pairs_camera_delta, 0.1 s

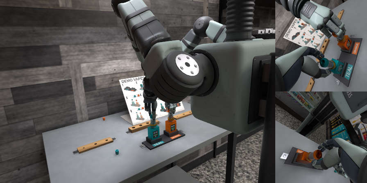R 165 92 880, 6 97 23, 12 22 -97, 40, tips 13 13 104, 20 66 106, 5 66 105, -8 34 55. L 71 114 822, 7 97 22, 10 22 -97, 40, tips 13 -13 104, 20 -65 105, 5 -66 105, -8 -33 56. Base. Camera 451, -7 -97 -24

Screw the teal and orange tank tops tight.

R: position x=+1 y=+0 z=+0 rotation rx=-1.3 ry=-18.4 rz=-4.5 grip=+1 thumb thumb_x=+0 thumb_y=+0 thumb_z=+0 index index_x=+0 index_y=+0 index_z=+0 middle middle_x=+0 middle_y=+1 middle_z=+0 ring ring_x=+0 ring_y=+0 ring_z=-1 | L: position x=+1 y=-1 z=+1 rotation rx=-0.9 ry=-19.0 rz=-4.1 grip=+1 thumb thumb_x=-1 thumb_y=+0 thumb_z=+0 index index_x=+0 index_y=+0 index_z=+0 middle middle_x=+0 middle_y=+0 middle_z=+0 ring ring_x=+0 ring_y=+0 ring_z=-1 | base forward=+0 left=+0 turn_left=+0.0
